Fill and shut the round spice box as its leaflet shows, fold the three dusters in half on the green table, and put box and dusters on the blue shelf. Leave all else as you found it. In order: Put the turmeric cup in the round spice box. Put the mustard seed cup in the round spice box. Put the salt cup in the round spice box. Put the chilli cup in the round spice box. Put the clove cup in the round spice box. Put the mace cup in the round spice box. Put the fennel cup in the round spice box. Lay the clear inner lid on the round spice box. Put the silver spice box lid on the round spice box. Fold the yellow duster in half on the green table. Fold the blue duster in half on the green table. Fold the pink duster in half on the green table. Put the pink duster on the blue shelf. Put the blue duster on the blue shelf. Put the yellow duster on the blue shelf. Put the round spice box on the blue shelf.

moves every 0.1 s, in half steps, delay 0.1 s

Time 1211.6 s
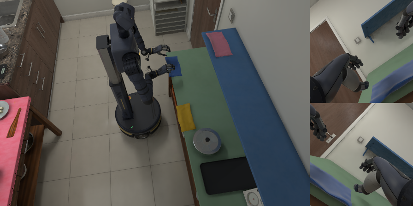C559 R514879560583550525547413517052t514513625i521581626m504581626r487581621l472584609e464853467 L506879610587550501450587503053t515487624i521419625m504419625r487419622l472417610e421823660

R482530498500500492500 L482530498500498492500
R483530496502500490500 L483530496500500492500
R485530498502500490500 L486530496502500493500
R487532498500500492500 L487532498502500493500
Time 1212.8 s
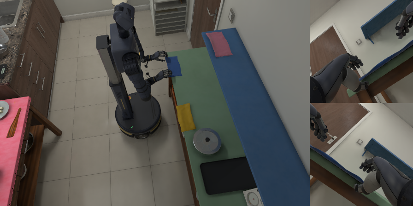C559 R510896560588541525538409516052t514513625i521581626m504581626r487581621l472584609e460855476 L502896609591541501459591503053t515487624i521419625m504419625r487419622l472417610e423835649

L504502502
hold
hold
hold
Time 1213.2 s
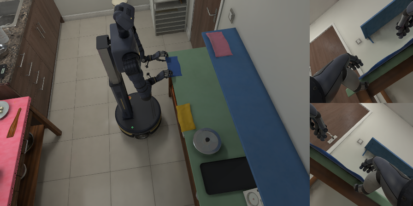C559 R511896560588541525538409516052t514513625i521581626m504581626r487581621l472584609e460855476 L503896610591541502459591503053t515487624i521419625m504419625r487419622l472417610e423835649

R503500503t501504499i500499499m500498499r500497500l500497500 L503500497t500497500i500501500r500503500l500502500
R504502504t501508499i500496499m500497499r500495500l500495500 L504502496t501492500i500504500m500502500r500505500l500505500
R505502503t500501500i500499500m500499500 L506502497t500495500i500505500m500505500l500504500
R505500503t500505500i500497500m500498500r500495500l500495500 L506500500t500496500i500505500r500505500l500504500
R506500500t500501500i500497500m500497500r500497500 L504500502t500498500i500504500m500505500r500504500l500504500
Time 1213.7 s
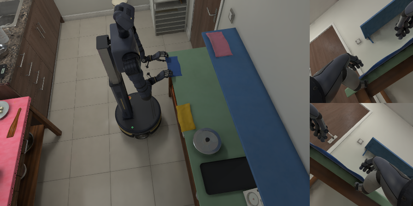C559 R512896560588541525538409516046t515518624i521578625m504579625r487577622l472579609e461855477 L504896609591541502459591503043t515481624i521423625m504422625r487423622l472421609e423836648

Rt500503500i500495500m500495500 L504500502t500499500i500501500m500499500
R501500499t500499500i500500501m501500500r500499500 Lt500494499i500503500m500501500
Rt500506499i500498500m500499500 Lt500499500i500501500
Rt500502500i500497500m500497500r500497500l500497500 Lt500494500i500504500m500503500r500503500l501503500
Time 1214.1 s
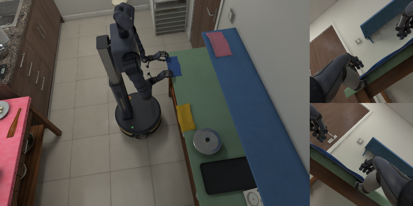C559 R512896560588541525538409516041t515520624i521575626m504576625r487574622l472576609e461855477 L505896609591541502459591503037t515478624i521427625m504424625r487427622l472425609e424836648

Rt500502501i500495500m500495500r500497500 Lt500499500m500505500
Rt500498501i500499500m500498500 Lt499500500i500501500m500500501r500502500
Rt500505499i500497499m500499499 L499498501t500495499i500503500m500502500
Rt500503500i500496500m500497500r500497500l500497500 Lt500499500m500503500r500503500l500502500
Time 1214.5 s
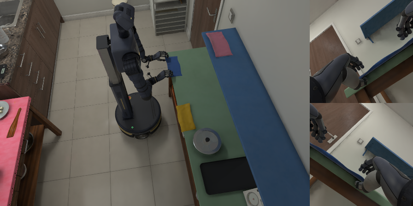C559 R512896560588541525538409516035t515522625i521572625m504572625r488571622l472573609e461855477 L505896609591541502459591503032t515476624i521430625m504427626r488429622l473427610e424836648

R500498500t500503499i500498500m500499500 Lt500499500i500501500m500502500r500505500l500505500
Rt500507499i500497500m500498500r500496500l501496500 Lt500494499i500504499m500503499r500505500l500505500
Rt500499500i500499500m500501500 Lt500500501i500501500m500501500
Rt500504500i500497500m500498500r500497500l500497500 Lt500495499i500504499m500502499r500502500l500502500
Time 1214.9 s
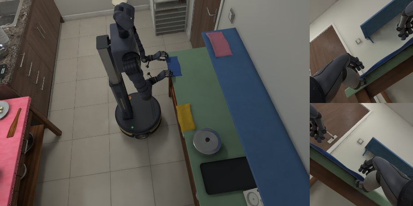C559 R512896560588541525538409516025t515529623i521568625m504570625r488567622l472569609e461855477 L505896610591541502459591503024t515471623i521433625m504431625r488434622l473432610e423836649

Rt500497501i500500501m500497500r500501500l500501500 Lt500501500i500499500m500500501
Rt500502500i500499500m500499500r500498500l500498500 Lt500500501i500501500m500503500r500499500l500499500
R499498499t500500501i500498500m500498500r500499500l500499500 L500498500t500500501i500499500m500499500r500501500l500501500
Rt500502499i500497499m500499500r500496500l500496500 Lt501494499i500503500m500501499r500502500l500502500
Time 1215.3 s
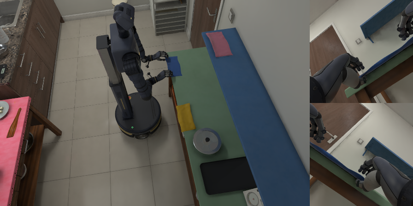C559 R512896560588541525538409516024t515529624i521566625m504568625r488565622l472567609e461855477 L505896610591541502459591503023t515471624i521434625m504432625r488435622l473433610e423836649

Rt500508498i500495499m500498500r500496500l500496500 L500498500t500495500i500502501m500505500r500505500l500506500
R499498499t500504500i500495500m500496500r500495500l500495500 L497498500i500502501m500504501r500505500l500506500
Rt500501501m500496500r500495500l500495500 Lt499498501i500504501m500504501r500505500l500506500
R500498500t500500501i500497500m500496500r500495500l500495500 L500498500t500497500i500506500m500505500r500505500l500506500
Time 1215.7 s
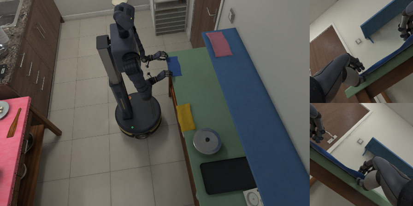C559 R512896560588541525538409516014t515533624i521560625m504564625r488560622l472562609e461855476 L504896610591541502459591503014t515466624i521437626m504436626r488441622l472440610e423835649

R500498500t500503500i500495500m500496500r500495500l500495500 Lt500496500i500506500m500506500r500505500l500506500
R501498499t500504500m500496500r500495500l500495500 L501496501t500495500i500507500m500506500r500505500l500506500
R501498499t500504500i500496500m500496500r500495500l500494500 Lt500496500i500506500m500506500r500505500l500506500
R501498499t500504500i500495500m500496500r500495500l500494500 L501498501t500495500i500507499m500506499r500506500l500505499
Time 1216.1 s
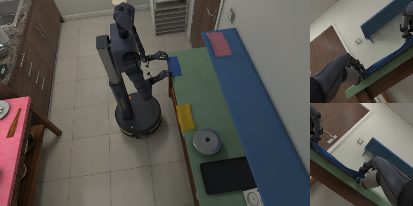C559 R512895560588541525538409516006t515536625i521555625m504559625r487552622l472554609e461855476 L504895610591541502459591503001t515462625i521446626m504444626r487448622l472449610e423835649

Rt500505500i500495500m500496500r500495500l501494500 Lt500495500i500507499m500506500r500506500
Rt500505500i500495500m500495500r500495500 Lt500493499i500507498m500506499
Rt500505500i500494499m500495500 Lt500497499m500507499
Rt500507499i500494498m500495500 Lt500493498i499505498m500503498
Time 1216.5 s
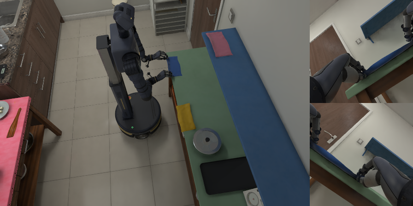C559 R512895560588541525538409516001t515538625i522553626m504555626r487547622l473549609e461855476 L505895610591541502459591503000t515463626i522447626m504447627r487453622l472451609e423835649

Rt500503499m500494500 Lt501486495i498508497m501504497
Ri499496499m500493499 Lt502479493i498512496m501505497
Rt500505498m500497498 Lt502477492i498514495m501507497
Rt500513496i499493497m500497497 Lt502478492
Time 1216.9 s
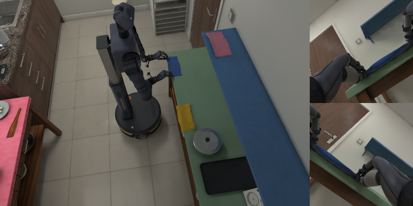C559 R512895560588541525538409516000t515537625i522553626m504552627r487547622l473549609e461855476 L505895610591541502459591503000t515462626i521447626m504447626r487453622l472451609e423835649

Rt501519494i499489496m501495497 Li499513495
R500500500t502523492i498488495m501493497
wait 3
Rt502521492
hold
hold
L500498500
R500498500
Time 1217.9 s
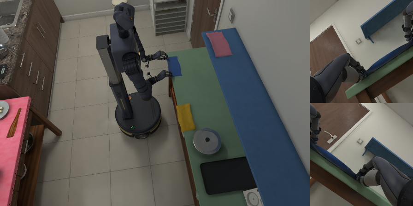C559 R512895560588541525538409516000t515539625i520553626m504554627r487547622l473549609e461855476 L505895610591541502459591503000t515462626i521447626m504447626r487453622l472451609e423835649

R500496500 L499496499
R499496499 L497496500
hold
R497498500 L500496500
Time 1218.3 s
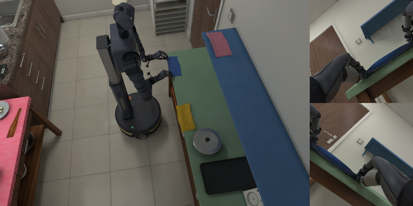C559 R512894560588541525538409516000t515539625i520553626m504554627r487547622l473549609e461855475 L504894610591541502459591503000t515462626i521447626m504447626r487453622l472451609e423834650

R497496500 L500496500
L500496500
R500496500 L499496499
R501492499 L500494500
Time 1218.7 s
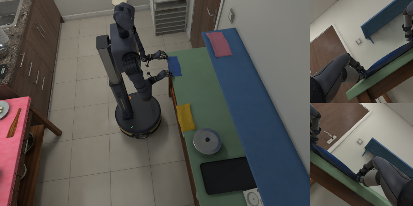C559 R512894560588541525538409516000t515539625i520553626m504554627r487547622l473549609e461855475 L504894610591541502459591503000t515462626i521447626m504447626r487453622l472451609e423834650

R503488500 L501490501
R503484500 L503484500
R503480500 L503480500
R504478499 L504478502
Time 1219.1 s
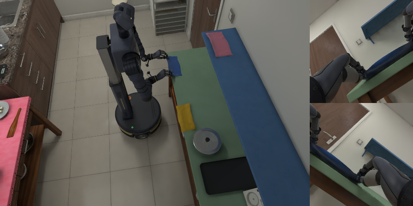C559 R512891560588541525538409516000t515539625i520553626m504554627r487547622l473549609e462854473 L505891610591541502459591503000t515462626i521447626m504447626r487453622l472451609e422832652

R507474499 L506474500
R510470499e515494487 L510470499
R511466498 L513466499
R514464498 L514462498
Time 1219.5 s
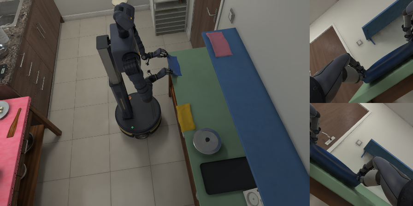C559 R514885560588541525538409516000t515539625i520553626m504554627r487547622l473549609e464853470 L506885610591541502459591503000t515462626i521447626m504447626r487453622l472451609e422829655

R516462497 L514462498
R516462497501500499500 L516462497
R517464495 L517462495
R517462495 L517462495
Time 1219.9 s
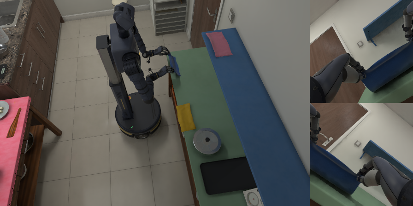C559 R517877559588541525538409516000t515539625i520553626m504554627r487547622l473549609e467852466 L510877609591541502459591503000t515462626i521447626m504447626r487453622l472451609e422825658

R517462492 L516464494
R516464491 L517464492
R516466488 L518464490
R518466484 L516464485
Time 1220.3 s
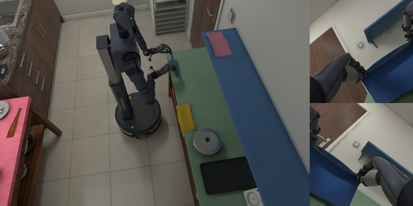C559 R521869558588541525538409516000t515539625i520553626m504554627r487547622l473549609e469850462 L513869608591541502459591503000t515462626i521447626m504447626r487453622l472451609e423823660

R518466484 L515466484
R517466482e517488477 L517468482e512494505
R517470482 L515470484
R515474484 L515472484
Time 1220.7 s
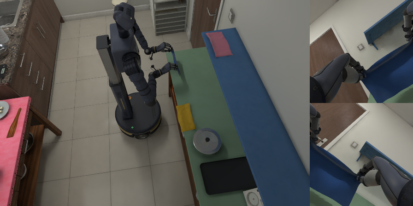C559 R525862554588541526538409516000t515539625i520553626m504554627r487547622l473549609e472848458 L517862604591541502459591503000t515462626i521447626m504447626r487453622l472451609e425822661

R512476487 L512476487
R509478486 L509478486
R508482488 L509482489
R508486491 L508484491
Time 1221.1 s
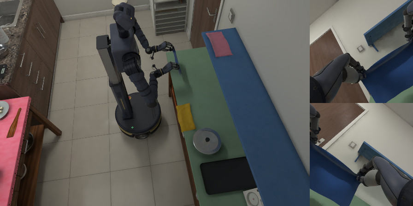C559 R527857551588541525538409516000t515539625i520553626m504554627r487547622l473549609e473846454 L519857601591541502459591503000t515462626i521447626m504447626r487453622l472451609e426822661

R507488493 L506488495
R504492496 L504492496
hold
R499498499
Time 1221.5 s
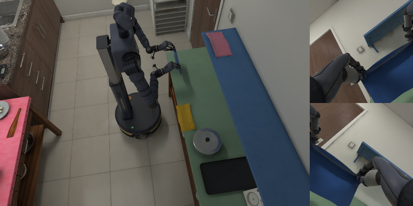C559 R529855550588541525538409516000t515539625i520553626m504554627r487547622l473549609e474846453 L521855600591541502459591503000t515462626i521447626m504447626r487453622l472451609e427822661

hold
hold
hold
hold
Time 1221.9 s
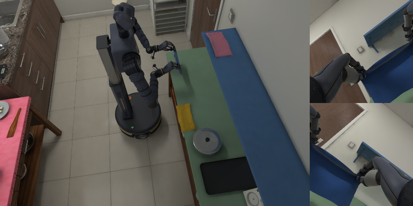C559 R528854550588540525537409516000t515539625i520553626m504554627r487547622l473549609e474846453 L521855600591541502459591503000t515462626i521447626m504447626r487453622l472451609e427822661

hold
hold
hold
hold
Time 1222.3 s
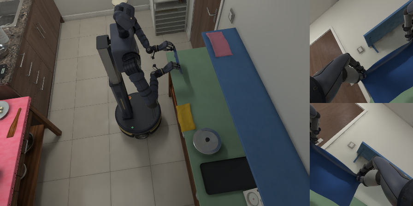C559 R528855550588540525537409516000t515539625i520553626m504554627r487547622l473549609e474846453 L521855600591541502459591503000t515462626i521447626m504447626r487453622l472451609e427822661

hold
R501498499 L500498500
R501490499e504488499 L500490500e501490501
R500476500e504474499 L500476500e500474500
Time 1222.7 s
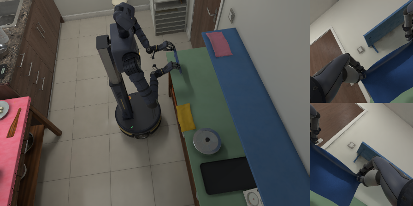C559 R529854550588541525538409516000t515539625i520553626m504554627r487547622l473549609e474845453 L521854600591541501459591503000t515462626i521447626m504447626r487453622l472451609e427822661

R500462500e500462500 L500462500e500462500
R500452500e499458499 L497450500e500454503
R499448499e500456497 L497448500e498454504
R499452499e501458499 L500452500e499456501
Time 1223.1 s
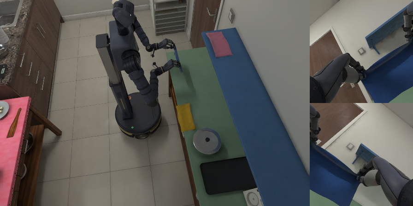C559 R529845550588540526537409516000t515539625i520553626m504554627r487547622l473549609e474836453 L521845600591541502459591503000t515462626i521447626m504447626r487453622l472451609e427812661

R500458500e501458499 L501456499e500458500
R500460500e500458500 L500460500e500458500
R500458500e500458500 L500460500e500458500
R500458500e499458499 L500458500e500458500
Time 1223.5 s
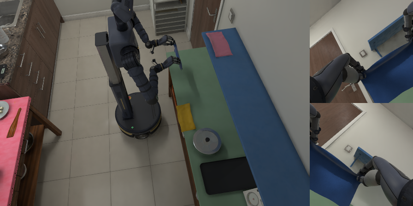C559 R528836550588540525537409516000t515539625i520553626m504554627r487547622l473549609e474827453 L521836600591541502459591503000t515462626i521447626m504447626r487453622l472451609e427803661

R500458500e500458500 L500458500e500458500
R500460500e500458500 L500460500e500458500
R500466500e500458500 L500464500e500460497
R500476500e499464501 L500474500e500468497
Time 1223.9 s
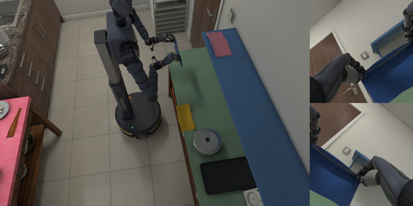C559 R529827550588540525537409516000t515539625i520553626m504554627r487547622l473549609e474818453 L521827600591541501459591503000t515462626i521447626m504447626r487453622l472451609e427794661

hold
hold
R500498500
hold
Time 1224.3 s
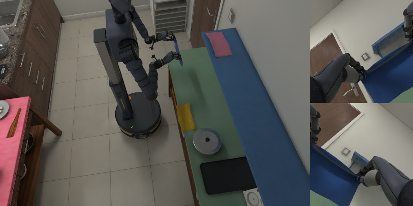C559 R528825550588541525537409516000t515539625i520553626m504554627r487547622l473549609e474816453 L521825600591541502459591503000t515462626i521447626m504447626r487453622l472451609e427792661

hold
hold
B500500497
B500500491
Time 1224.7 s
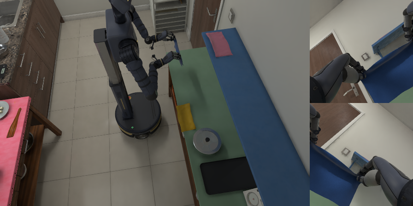C559 R528825550588540525537409516000t515539625i520553626m504554627r487547622l473549609e474816453 L521825600591541501459591503000t515462626i521447626m504447626r487453622l472451609e427792661

B500500483
B500500476
R500500497 L500498497 B500500470
B500500464
